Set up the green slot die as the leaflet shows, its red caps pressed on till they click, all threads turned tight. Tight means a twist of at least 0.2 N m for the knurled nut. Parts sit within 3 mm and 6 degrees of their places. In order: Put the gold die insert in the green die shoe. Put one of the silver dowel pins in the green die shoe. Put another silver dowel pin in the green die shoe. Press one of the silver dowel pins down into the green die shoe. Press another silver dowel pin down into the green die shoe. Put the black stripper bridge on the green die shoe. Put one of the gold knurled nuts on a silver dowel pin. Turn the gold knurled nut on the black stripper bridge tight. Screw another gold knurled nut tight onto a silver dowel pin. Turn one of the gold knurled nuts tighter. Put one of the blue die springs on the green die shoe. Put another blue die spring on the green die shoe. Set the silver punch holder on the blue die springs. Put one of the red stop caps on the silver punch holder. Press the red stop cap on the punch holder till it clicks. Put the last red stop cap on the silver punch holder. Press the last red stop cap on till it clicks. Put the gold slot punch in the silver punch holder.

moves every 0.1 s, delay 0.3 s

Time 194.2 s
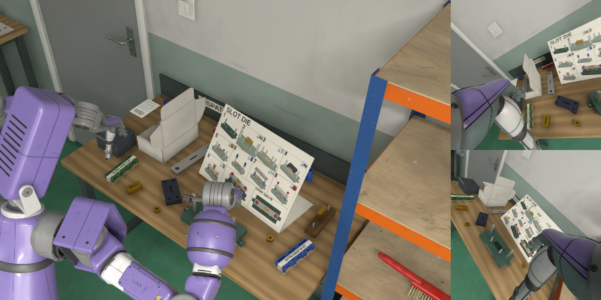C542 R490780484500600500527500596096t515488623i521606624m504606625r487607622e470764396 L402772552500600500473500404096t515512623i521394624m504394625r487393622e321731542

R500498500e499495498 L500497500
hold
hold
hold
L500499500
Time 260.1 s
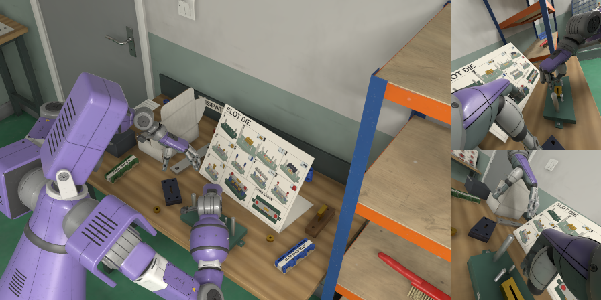C542 R478833541502597526509474596000t521544580i517549625m506543574r490540566e474813433 L451817572508597478401510506096t515512623i521394624m504394625r487393622e350764575

R509498492500517500500
R509498492500517500500
R509497492499518499500
R508498492499518500500
R508498493500517500500
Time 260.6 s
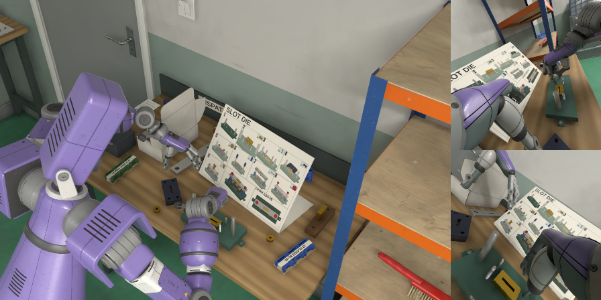C542 R483831536510597524541474588000t521544580i517548624m506543574r490540566e467818433 L451817573508597478401510507096t515512623i521394624m504394625r487393622e351764575

R509498493500517499500
R508499494500517499500
R506501495499515500500
R505506496499511500500
R504509497500506500500
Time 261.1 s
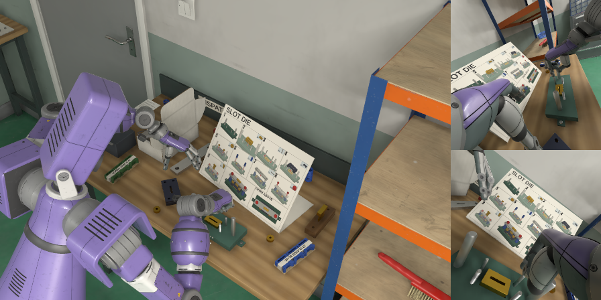C542 R488830532518597519567474570000t521544580i517548624m506543574r490540566e460822437 L451817573508597479401510507096t515512623i521394624m504394625r487393622e351764575

R502508498
hold
hold
hold
R500501500
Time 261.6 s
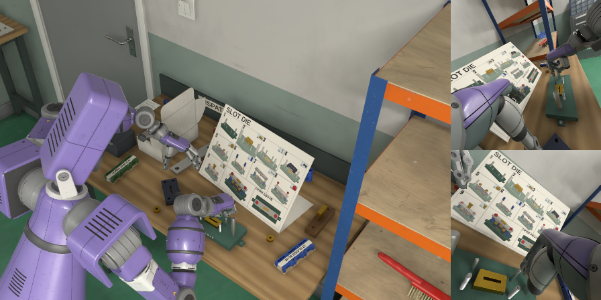C542 R491832529520597516578474557000t521544580i517548624m506543574r490540566e455824440 L451817573508597479401510507096t515512623i521394624m504394625r487393622e351764575

R500502500
R500503500
R500504500
R500506500
R500507500
R500508500
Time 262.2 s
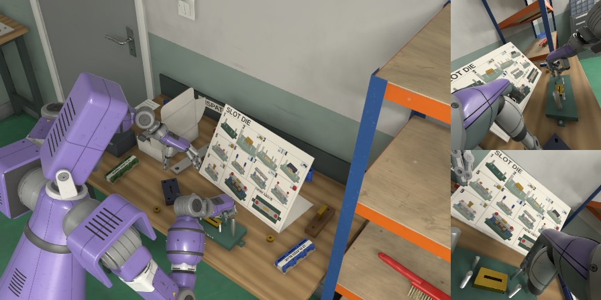C542 R491833529520597515578474557000t521544580i517548624m506543574r490540566e455824439 L451817573508597479401510507096t515512623i521394624m504394625r487393622e351764575

R500510500
R500510500i500501500
R499512499
R499513499
R500514499i500502501
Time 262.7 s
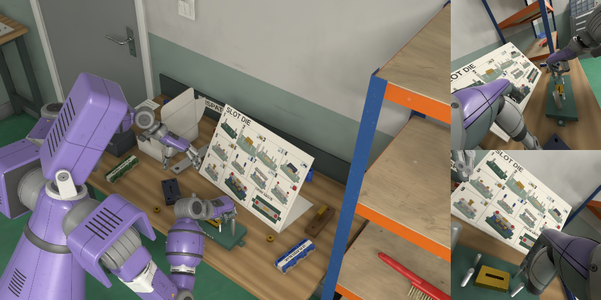C542 R491836530521596516578473557000t521544580i517547624m506543574r490540566e454825438 L451817573508597479401510507096t515512623i521394624m504394625r487393622e351764575

R500515500i499505502
R500516499i499503501
R499516499i499504501
Ri499505502
Ri499505501
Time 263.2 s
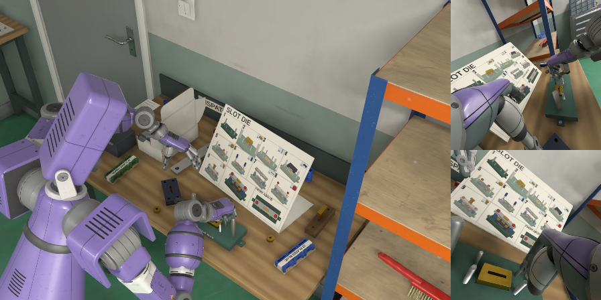C542 R491838530522596517578472557000t521544580i518545624m506543574r490540566e453825437 L451817573508597479401510507096t515512623i521394624m504394625r487393622e351764575

hold
R500514499
R500505499e504498500
R500494499i499506502
R500484499i499506502
R500478500
R500485500i500501500
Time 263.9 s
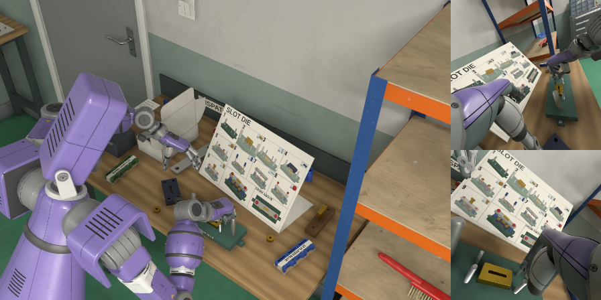C542 R491837529521597516578474557000t521544580i518546624m506543574r490540566e454825437 L451817573508597478401510507096t515512623i521394624m504394625r487393622e351764575

R500495500i500498499
Ri500497499
Ri500498499
Ri500499500
Lr500502500
Ri500499500 Li501500500m501500500r500520501
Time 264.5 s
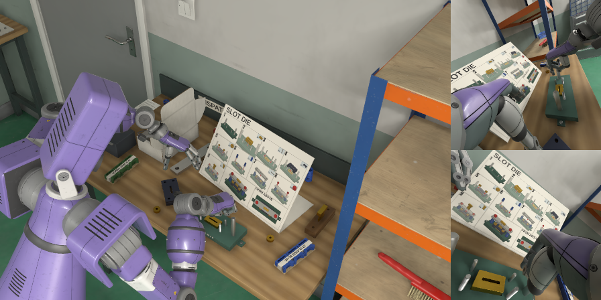C542 R491831529520597515578474557000t521544580i517549625m506543574r490540566e456824440 L451817573508597479401510507096t515512623i521394624m504394625r487393622e351764575

Ri500499500 Li502500500r501552487
Li502500500m502500500r502562457
Ri500501500 Lr502542447
Lr502515460
Lr501502486
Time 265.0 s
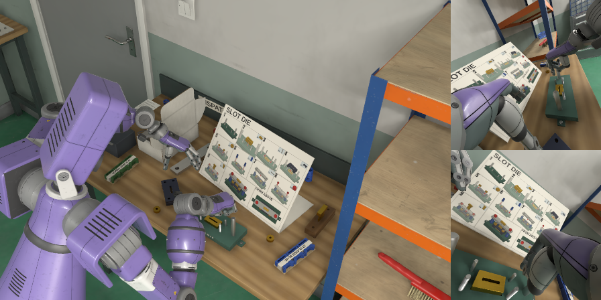C542 R491831529520597516578474557000t521544580i517547624m506543574r490540566e456824440 L451817573508597479401510507096t515512623i522395624m505394625r488432617e351764575

Ri500502501 Lr500500495
R501499500i500502501 L499501500t500497501i501506501m500503500
R508492502499499503500 L496508500502497501500t500492501i501508501m500508500
R517483504498499506500 L493516501504493503500t500488501i500507501m500512500r500500499
R527473506497498509500 L489525501506489504500t500494500i500505500m500505500
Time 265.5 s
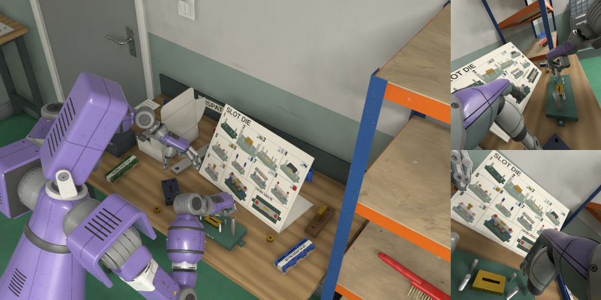C542 R491831529520597515578474557000t521544580i518546624m506543574r490540566e456824440 L451817573508597479401510507096t515512623i523395624m506394625r490460568e351764575

R533466508496497512500 L485532500508487505500t500496500i500504500m500505500
R536463509495497514500 L484534500509487505500t500488501i500508501m500506500r500500498
R538461509496497514500 L485533500509487505500t500498500i500501500m500502500r501500500e495505499
R537461509496497513500 L488526500507489503500e497507499
R534463508496497513500 L492518501505492502500r500500501
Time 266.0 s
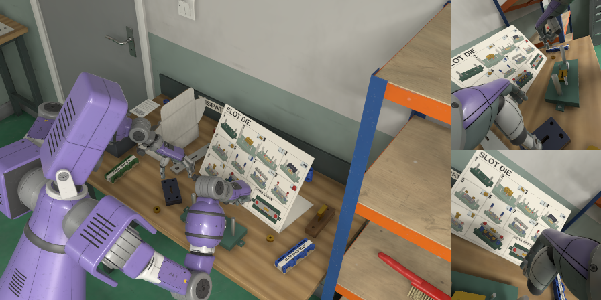C542 R503818532504599511579490561000t521544580i518547624m506543574r490540566e466817450 L445829574504599490401503490081t515501624i524406625m506405625r490460566e347764575

R526471506497497510500 L496509501503495501500
R519479504499498506500 L499502500
R510490502499500503500
hold
R500500500500500500500
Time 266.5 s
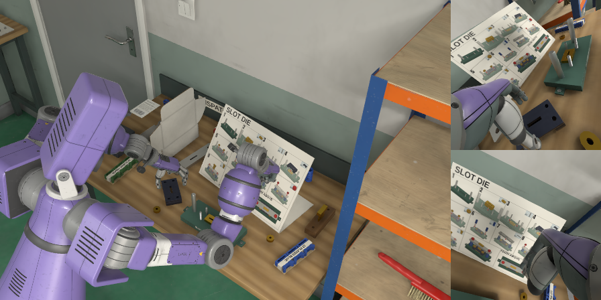C542 R519799536481598503575513565000t521544580i518547624m506543574r490540566e482797467 L440840574501600500403501475079t515500624i524406626m506406625r490460566e346767574

R500501500
L500501500t500496500i500502500m500503500
L500504500t500494500i500504500m500505500
L499508499499500501500t500494500i500505500
L499512499t500494500i500505500m500505500
L499514500t500495500i500505500m500505500
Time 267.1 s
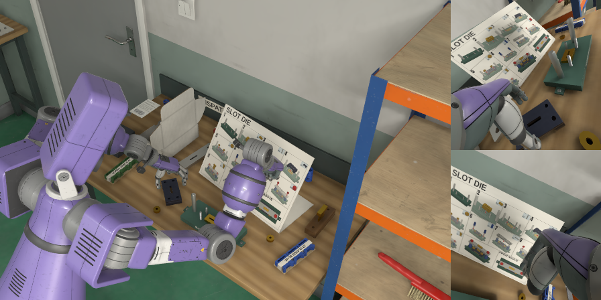C542 R521798536479598502574514565000t521544580i518547624m506543574r490540566e483793469 L440840574501600500403501475078t515499624i524406625m506406625r490460566e345768574

L500513500t500495500i500505500m500505500
L500510500t500495500i500505500m500505500
Lt499500500i500505500m500505500
L500501500i500505500m500505500
Li500501500m501500500
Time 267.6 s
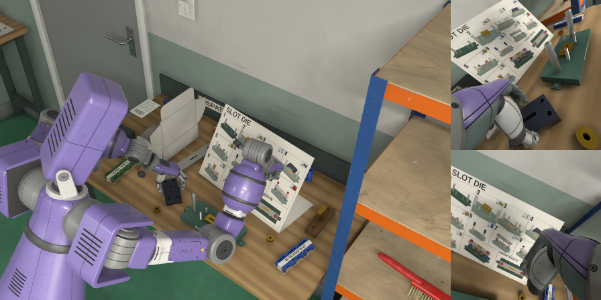C542 R521798536479598502574514565000t521544580i518547624m506543574r490540566e483794469 L440846574500600499403499475061t515491624i524414625m506415625r490460566e346771573

Lt501480498i499508499m500508498r500500498
Lt503460491i499517497m500517495r500500497
Lt505447482i498526495m499525492
Lr500500497
Lt506448481i498528494m499527492r500500497
hold
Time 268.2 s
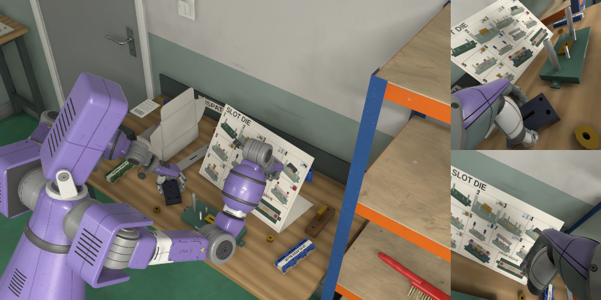C542 R521798536479598502574514565000t521544580i518547624m506543574r490540566e483794469 L440847574500600499403499475055t515488624i524419625m506419625r490460565e347771573

Lt506448480r500500497
hold
Lr500499497
L500498500
L500489500
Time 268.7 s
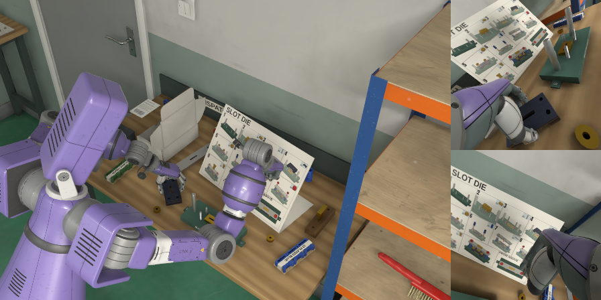C542 R521798536479598502574514565000t521544580i518547624m506543574r490540566e483794469 L440847574500600499403499475053t515488625i524420625m506419625r490460560e347771573

L501477500500498500500m499527491r500499498
L503459499501494499500
L504448496500491500500e498478504
L511447489500489500500r500499499e508478504
L520453481500489500500e520482503
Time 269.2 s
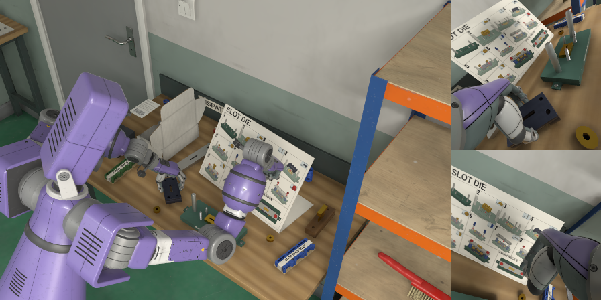C542 R521798537479598502574514565000t521544580i518547624m506543574r490540566e483794469 L439843574499600499404499473053t515487625i524419625m506419625r490459557e346770574

L527461474500489500500e532487501
L531465469500490500500e542489498
L533473467500490500500e547491495
L536479465500490500500e552493491
L537488464500487500500e556496485
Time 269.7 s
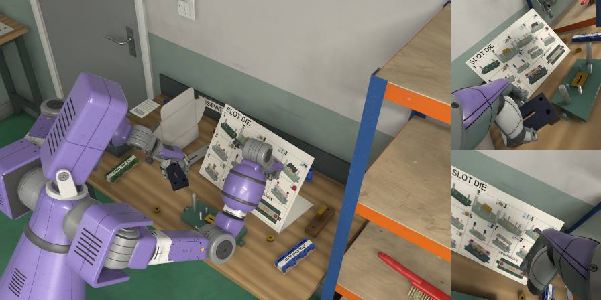C542 R521798537479598502574514565000t521544580i518547624m506543574r490540566e483793469 L447819566500600500411500455053t515487625i524419625m506419625r490457555e353760575

L538497462500484500500e559501478
L537508463500483500500e558507472
L534518465500483500500e553513468
L526528474500488500500e537518472
L518534482500493499500e524520477
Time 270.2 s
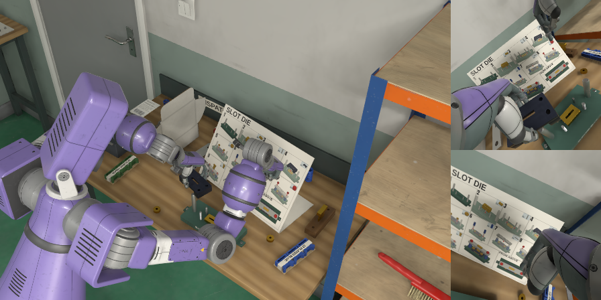C542 R521798537479598502574514565000t521544580i518547624m506543574r490540566e483793469 L467810547500600499424499435053t515487625i524419625m506419625r490457555e382758569

L509533491e512518486
L503525497e504514493
L500512500e500507498
L499502500e500502500
hold
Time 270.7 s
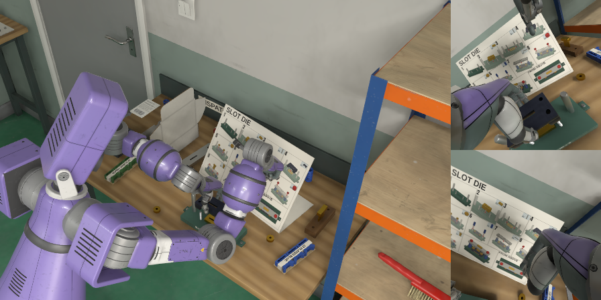C542 R521798536479598502574514565000t521544580i518547624m506543574r490540566e483793469 L480826534500600499438499422053t516487625i524419625m506419625r490457555e400767555

hold
hold
hold
L499499500501500501500
L499501499
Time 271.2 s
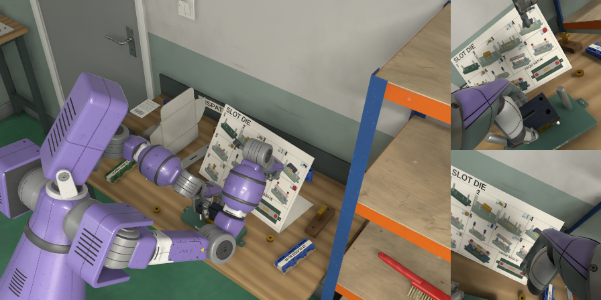C542 R521798536479598502574514565000t521544580i518547624m506543574r490540566e483793469 L480830534500600499438499422053t516487625i524419625m506419625r490457555e400770554

L500502499501500501500
L500502500
L500501500
L500501500
L499501499
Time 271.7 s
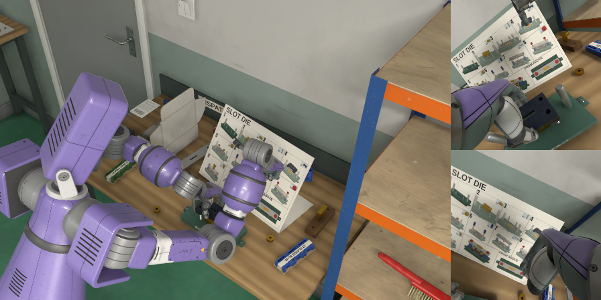C542 R521798536479598502574514565000t521544580i518547624m506543574r490540566e483793469 L480831534499600500438499422053t516487625i524419625m506419625r490457555e401770554

L499501499500501500500
L499501500
L500501500t507448479i497528493
L500502500
L500503500500499500500
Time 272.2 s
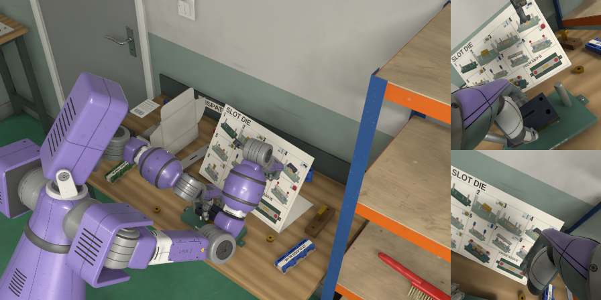C542 R521798536479598502574514565000t521544580i518547624m506543574r490540566e483793469 L480833534498600500437499422053t516487625i524419625m506419625r490457555e401771554

L500502500
hold
hold
L500502500
L500506500499500499500
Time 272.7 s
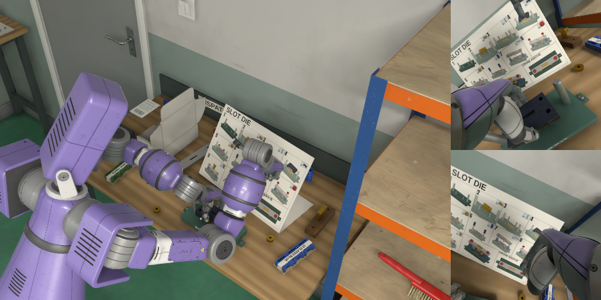C542 R521798536479598502574514565000t521544580i518547624m506543574r490540566e483793469 L480835534498600500438499422053t517487624i524419625m506419625r490457555e401772553

L500508500t504448480
L500508500
L500507500500501500500e501501499
L500506500e500501499
L501503500e500501499
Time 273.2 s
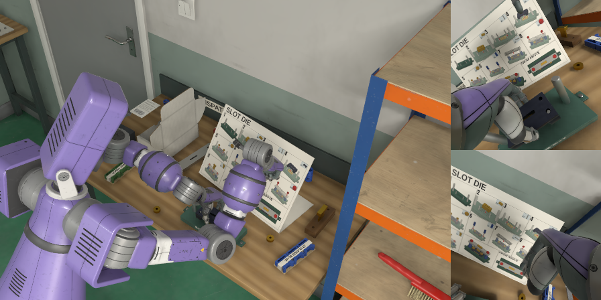C542 R521798536479598502574514565000t521544580i518547624m506543574r490540566e483793469 L480838534499600500437499422053t517487625i524419625m506419625r490457555e400774553

hold
hold
hold
R502504496502497501500 L500501500t502471494i499514498m500514497
R504509491504494501500 L500502500t500499500i500500501m500501500
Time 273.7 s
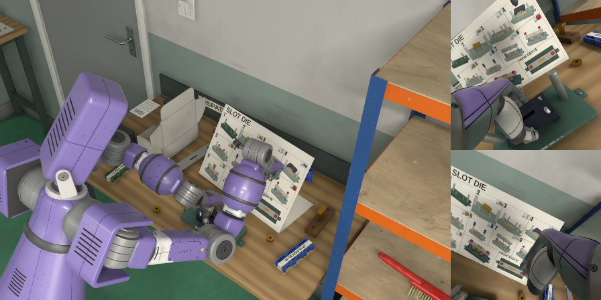C542 R521798536479598502574514565000t521544580i518547624m506543574r490540566e483793469 L480841534499600500437499423053t516487625i524419625m506419625r490457555e400775552

R506515485507490502500 Lt500501500i500499500m500499500
R507518482509487504500 L500501499t500501500i500498500m500498500
R508520480509486504500 Lt500501500i500498500m500498500
R508520479509486504500 L499498500t500501500i500497500m500498500
R507521479509486504500 L499488501t500508499i500492500m500492500r500501504
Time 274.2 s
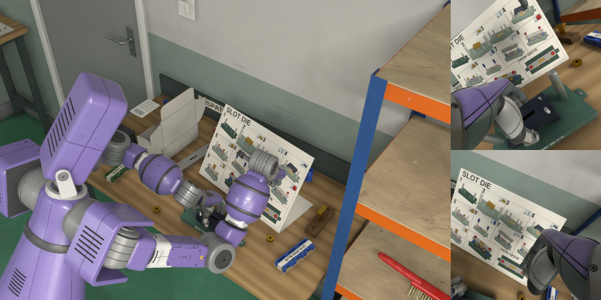C542 R523803532476597507566511574000t521544580i518547624m506543574r490540566e483797464 L480841534499600500437499423058t516490625i524417626m506418625r490457555e400775552

R507520481509487504500 L498476503500501500500i500491500m500491500r500501505
R506515486507490503500 L493466508500503500500t499504500i500495500m500494500r500501505e491480515
R504510490505493502500 L485462516500505500500t499499501i500500499m500499500r500501506e481474523
R501505495 L477468526499511500500i500503500m500503500r500501505e467477530
L470479532499517500500t500498500i500503500r500501504e454482532
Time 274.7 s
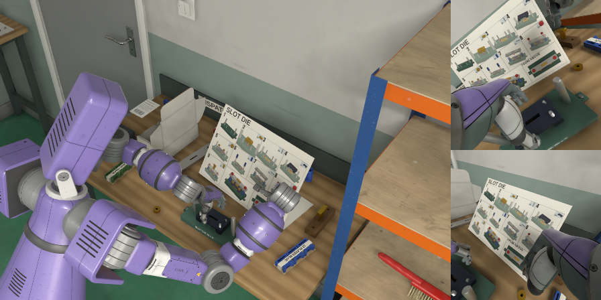C542 R526813522466593516544501590000t521544580i518547624m506543574r490540566e482803452 L479834535499600500436499423074t516497624i524408626m506409626r490458559e400773554

L465489533500519500500e447488529
R500499500500500500500 L461496530500519500500r500500501e444492524
L456506522500519500500r500500501e442497519
L452514514500518500500e442500513
L452521504500517500500
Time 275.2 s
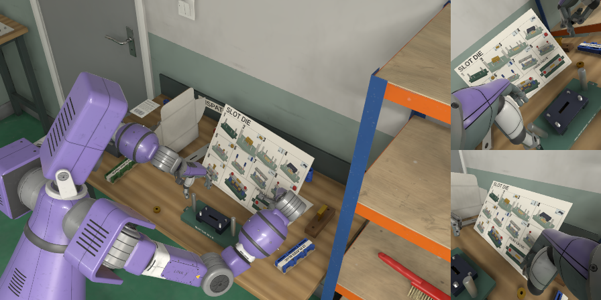C542 R527815520464592517540498591000t521544580i518547624m506543574r490540566e482803450 L464822550500600500418500443069t515495624i524411626m506411626r490460565e380762569

L452526498499516501500
L456528494499515501500
L461529494500514500500
L473528496500512500500
L486523498500509500500
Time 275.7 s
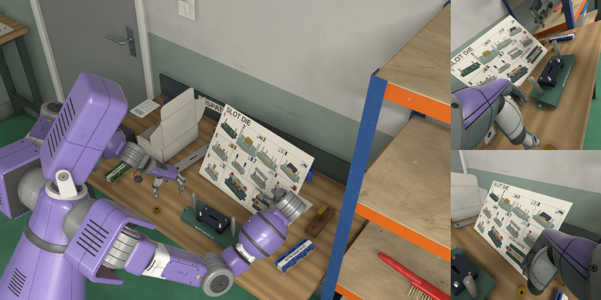C542 R527815520464592517540498592000t521544580i518547624m506543574r490540566e482804450 L438831554500600500404500473069t515495624i524412626m506411626r490460566e349763575

L496512500
hold
L500500500
R500500500
Lt500497500i500502500m500503500
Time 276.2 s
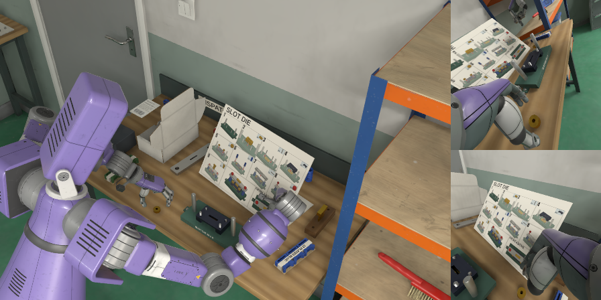C542 R527815520464592517540499592000t521544580i518547624m506543574r490540566e482804450 L428843552500600500401500489069t515495624i524412626m506411626r490460566e338767573

L500503500t500495500i500504500m500505500e503498501
L500508500t500495500i500504500m500505500
L500512500t500495500i500504500m500505500
L499514499499501500500t500495500i500505500m500505500
L500512499m500505500
L500510500500500500500t500496500i500505500m500505500
